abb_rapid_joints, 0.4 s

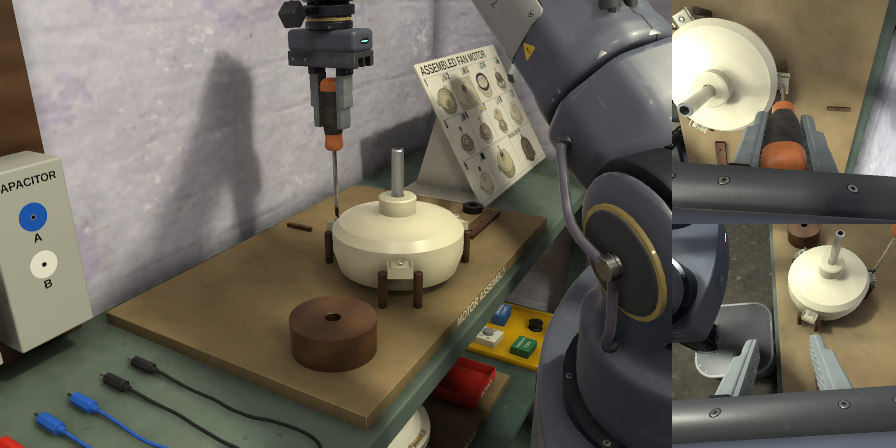R joints 72 9 37 97 15 90 -127, 330 -342 277, 1 70 -71, 100 0 1, 46. L joints -43 63 -16 44 -3 85 123, 539 -118 233, 0 0 -100, 100 -3 0, 29. Torso joints 542. Base. Camera 60 577 405, 53 -77 -37, -83 -56 -3
T_ROB_R: MoveAbsJ [71.8,9.1,36.5,97.2,14.7,89.5,-127.1], vmax, fine, tool0;
T_ROB_R: g_MoveTo 46.4;
T_ROB_L: MoveAbsJ [-42.8,63.3,-15.5,44.3,-2.7,84.8,123.1], vmax, fine, tool0;
T_ROB_L: g_MoveTo 28.9;
Set_torso [542.1];
Set_base [0.0,0.0,0.0];

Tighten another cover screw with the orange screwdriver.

T_ROB_L: MoveAbsJ [-42.8,63.3,-15.4,45.7,-2.8,83.4,122.8], vmax, fine, tool0;
T_ROB_L: g_MoveTo 0.4;
